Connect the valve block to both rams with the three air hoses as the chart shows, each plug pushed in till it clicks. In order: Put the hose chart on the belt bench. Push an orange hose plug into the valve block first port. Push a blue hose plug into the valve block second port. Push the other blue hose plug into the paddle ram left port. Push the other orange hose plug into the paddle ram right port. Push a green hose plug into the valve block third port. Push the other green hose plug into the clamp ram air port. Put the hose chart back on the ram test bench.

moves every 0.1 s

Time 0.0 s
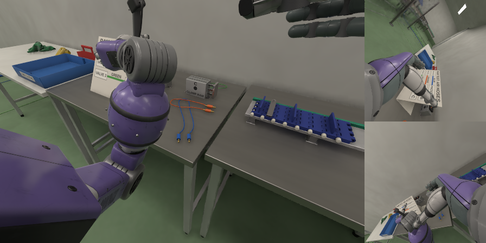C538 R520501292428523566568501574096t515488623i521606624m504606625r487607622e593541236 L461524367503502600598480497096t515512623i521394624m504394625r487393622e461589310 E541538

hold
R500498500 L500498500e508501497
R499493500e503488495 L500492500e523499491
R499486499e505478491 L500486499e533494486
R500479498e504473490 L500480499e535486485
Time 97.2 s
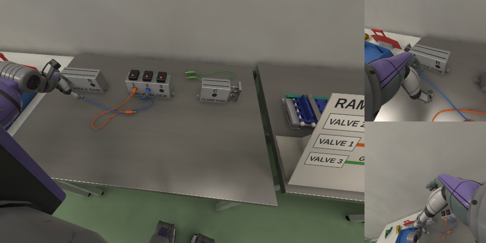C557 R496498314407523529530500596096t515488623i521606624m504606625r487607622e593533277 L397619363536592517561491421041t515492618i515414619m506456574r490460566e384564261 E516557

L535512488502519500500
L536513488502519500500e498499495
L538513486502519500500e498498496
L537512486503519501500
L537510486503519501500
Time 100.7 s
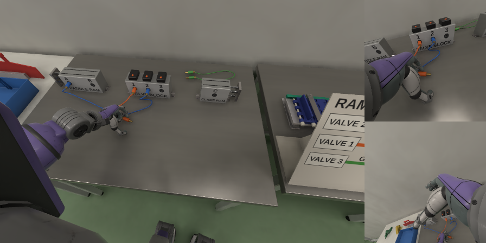C557 R496498314407523529530500595096t515488623i521606624m504606625r487607622e593533277 L442638337536593502505500400041t515492618i515414619m506456574r490460566e389575248 E516557

L499490501t500492489i501508489
L497490502t501489489i502511490
L495493504t501489493i502510494
L492495508t501491497i501509498
L488497512t501497499
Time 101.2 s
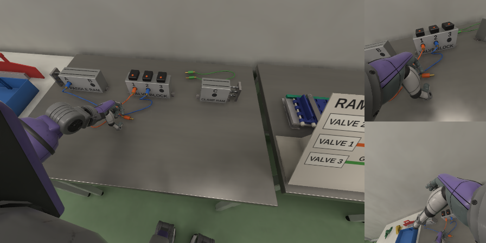C557 R496498314407523529530500595096t515488623i521606624m504606625r487607622e593533277 L440633340537593502506500400019t516477606i517430607m506456574r490460566e388572249 E516557

L488498512i500503500
L491499508
L495500504t500498500
Lt500499499i501503499
Lt500493498i501509497m500500498r500500498
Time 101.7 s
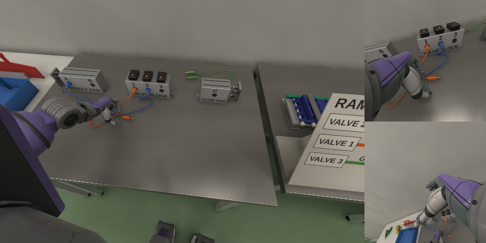C557 R496498314407523529530500595096t515488623i521606624m504606625r487607622e593533277 L436633343537593502506500400016t517476606i518433607m506456574r490460566e386570253 E516557

Lt500499500i500501500m500500501r500501500
L501500501500501500500t500494499i500504499m500500499r500500499
L503503502500506500500t501499502i500500502m500500501r500500501
L505506504500511500500t501497501m500500501
L506507505500514500500t500497499i500503499m500500501
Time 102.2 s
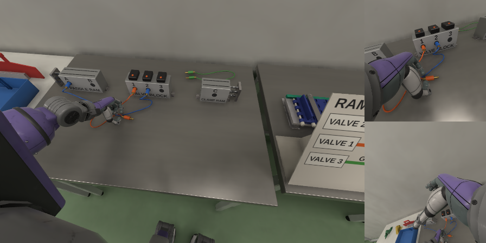C557 R496498314407523529530500595096t515488623i521606624m504606625r487607622e593533277 L438635344537593498495500400008t518470606i518437608m506457574r490460566e385567256 E516557

L505507506500515500500t501489495i502511494m500500497r500500497
L505507506500514500500t500499500i500499500m500500501r500500501
L505507506500513500500t500503502m500500501r500500501
L504508503500508500500
L503510501
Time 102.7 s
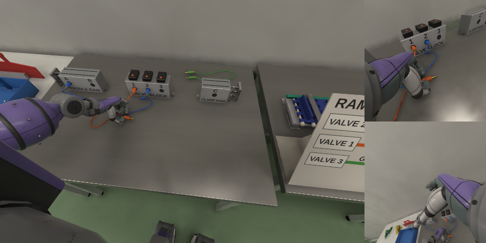C557 R496498314407523529530500595096t515488623i521606624m504606625r487607622e593533277 L440638346536593491475500403006t518469606i518437607m506457574r490460566e386564266 E516557

L502511499500501500500
L500508499
L500505500
L500503501
hold
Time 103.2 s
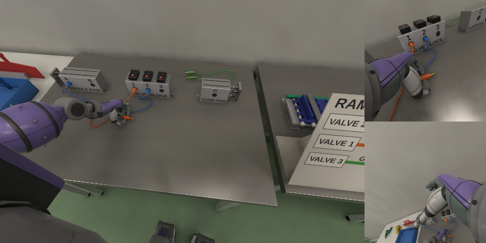C557 R496498314407523529530500595096t515488623i521606624m504606625r487607622e593533277 L441642346535593490474500404007t518469606i518437607m506457574r490460566e388567266 E516557

hold
Lt500497500i500502500
Lt500495500i500504500
Li500504501
Lt500499500i500502500
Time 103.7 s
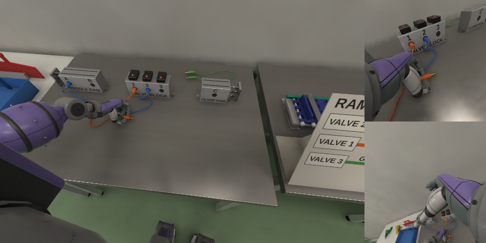C557 R496498314407523529530500595096t515488623i521606624m504606625r487607622e593533277 L441642346535593490474500404003t518466607i518439608m506457574r490460566e388567266 E516557

L500500499t500497498i501505498m500500499r500500499
Lt501491495i502510495m500500497r500500497
Lt502487493i503513493m500500497
Lt501487493i502513493m500500497r500500497
Lm500500497r500500497
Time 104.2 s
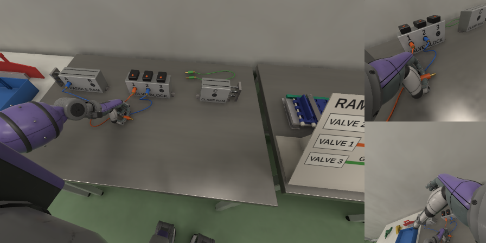C557 R496498314407523529530500595096t515488623i521606624m504606625r487607622e593533277 L441642346535593490474500404001t518465605i518441607m506457570r490460562e388567266 E516557

Lm500500497r500500497
Lm500500497r500500497
L500499500m500500497r500499497
L500497500
L500493500i503513493m500500497r500499498
